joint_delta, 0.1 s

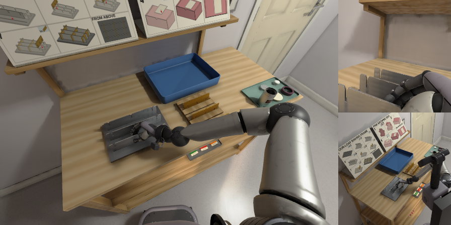R joints 92 37 57 118 -30 20 -15, 412 117 58, -15 75 -65, 89 39 25, 14, tips 13 26 104, 18 53 105, 4 53 105, -10 53 102. Torso joints 782. Base. Head -4 53. Camera 125 -6 587, 60 -4 -80, -7 -100 0

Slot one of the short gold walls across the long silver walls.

R579501483533557497502501t500500500i500500500m500500500r500499499 B500500500
